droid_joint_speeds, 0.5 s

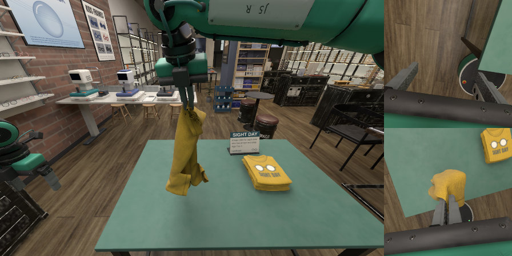R joints 137 13 -96 90 -62 98 78, 500 11 486, 28 -13 -95, -8 -99 11, 5. L joints 139 88 -127 114 97 -101 26, 437 511 227, 0 0 -100, 0 -100 0, 110. Torso joints 589. Base. Head 0 29. Camera 145 3 607, 88 0 -48, 0 -100 0

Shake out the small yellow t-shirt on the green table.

[0.05, 0.02, -0.08, 0.12, 0.20, -0.17, 0.73, 1.00, 0.00, 0.00, 0.00, 0.00, 0.00, 0.00, 0.00, 0.00, -0.001, 0.000, 0.000, 0.000, 0.00, 0.00]
